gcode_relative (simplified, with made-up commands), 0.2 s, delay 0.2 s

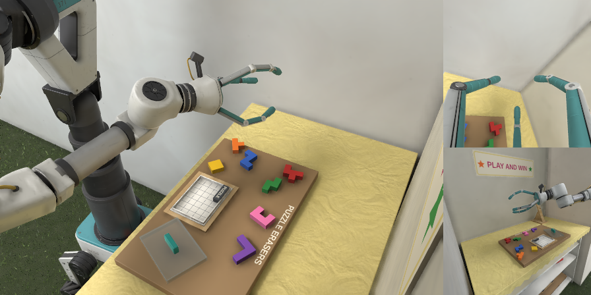R 539 72 292, 55 80 -24, 83 -54 12, 88, tips 0 -50 200, 44 25 200, -44 26 200. Camera 785 -675 800, -33 67 -66, 91 41 -4

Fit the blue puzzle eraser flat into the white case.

G91 G1 X-12.5 Y-4.6 Z-33.5 A-7.2 B2.3 C-3.1 S51.7
M100 (thumb) 0.0 8.2 0.0
M100 (index) -7.4 -3.8 0.0
M100 (middle) 7.4 -3.8 0.0
